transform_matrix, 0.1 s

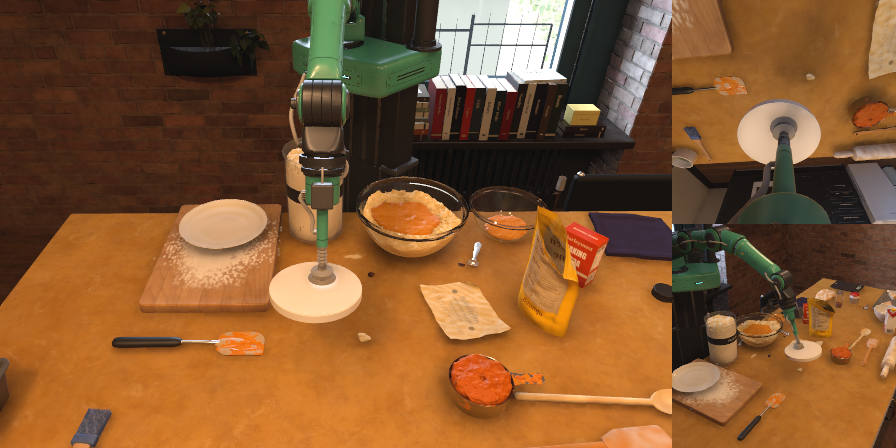R 570 464 165, 24 22 -95, -70 71 -1, 0. Camera 987 895 687, -59 -57 -57, -70 72 0
matrix: -0.670 -0.704 0.236 0.570 -0.670 0.710 0.217 0.464 -0.320 -0.013 -0.947 0.165; gripper: 0.000

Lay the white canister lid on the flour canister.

matrix: -0.668 -0.704 0.242 0.571 -0.668 0.710 0.223 0.464 -0.329 -0.013 -0.944 0.179
